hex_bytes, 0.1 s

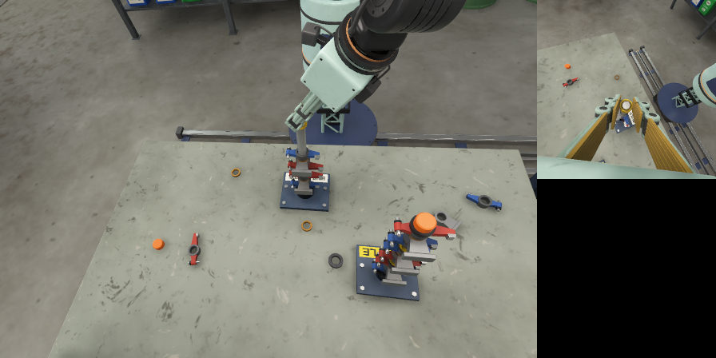R 3 483 459, -39 86 31, 62 0 78, 29. Camera 837, -12 84 53, 99 14 0

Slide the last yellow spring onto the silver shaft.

7AF80288B800800800FFF
